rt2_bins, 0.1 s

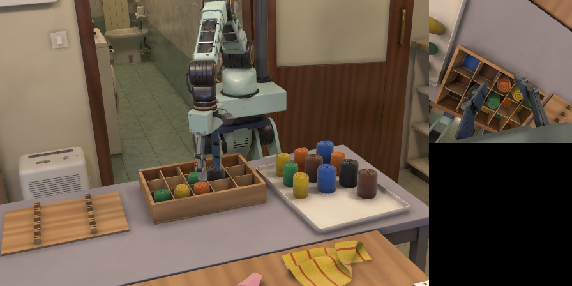R 583 -280 133, 1 1 -100, 71 -70 0, 74. Base. Camera 1948 -633 801, -89 24 -39, 28 96 -5

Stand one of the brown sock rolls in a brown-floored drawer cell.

0 132 147 128 129 128 128 119 128 128 128
